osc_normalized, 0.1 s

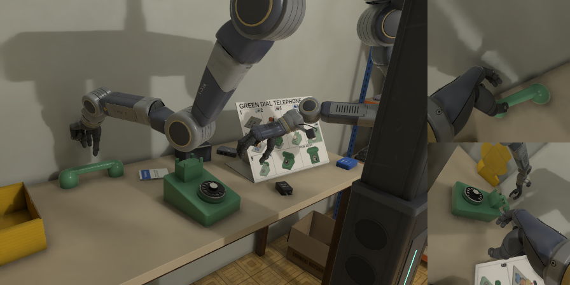R 330 -41 122, 30 20 -93, 36 88 30, 63, tips 14 7 125, 24 85 125, 6 86 126, -9 40 66, -21 39 59. L 662 382 121, 16 1 -99, -98 -12 -16, 50, tips 15 -14 124, 24 -79 125, 6 -79 125, -10 -40 66, -21 -39 60. Base. Camera -301 603 489, 75 -57 -34, -59 -80 5

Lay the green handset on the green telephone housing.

[0.000, 0.000, 0.000, 0.000, 0.000, 0.000, -0.32, 0.000, 0.000, 0.000, 0.000, 0.000, 0.000, 0.000, 0.000, 0.000, 0.000, 0.000, 0.000, 0.000, 0.000, 0.000, 0.000, 0.000, -0.060, 0.008, 0.002, -0.052, -0.04, 0.000, 0.000, 0.000, 0.000, 0.000, 0.000, 0.000, 0.000, 0.000, 0.000, 0.000, 0.000, 0.000, 0.000, 0.000, 0.000, 0.000, 0.000]
